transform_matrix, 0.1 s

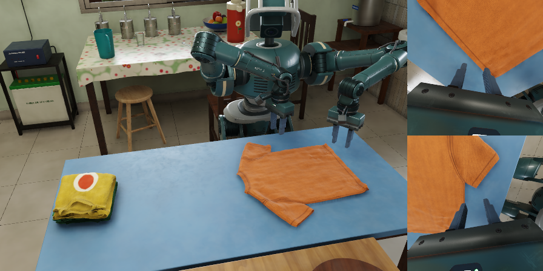R 283 -44 887, 0 -1 -100, -95 -31 0, 38. L 422 143 883, 0 0 -100, -81 -58 0, 38. Base. Camera 1388 -523 1578, -84 15 -52, 19 98 -4
right matrix: 0.308 -0.951 0.003 0.283 -0.951 -0.308 -0.006 -0.044 0.006 -0.001 -1.000 0.887; gripper: 0.038
left matrix: 0.584 -0.812 0.003 0.422 -0.812 -0.584 0.004 0.143 -0.002 -0.005 -1.000 0.883; gripper: 0.038
base: 0.000 0.000 0.000

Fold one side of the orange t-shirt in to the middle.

right matrix: 0.146 -0.989 0.003 0.277 -0.989 -0.146 -0.015 -0.068 0.015 -0.001 -1.000 0.883
left matrix: 0.473 -0.881 0.003 0.392 -0.881 -0.473 0.004 0.139 -0.002 -0.005 -1.000 0.878
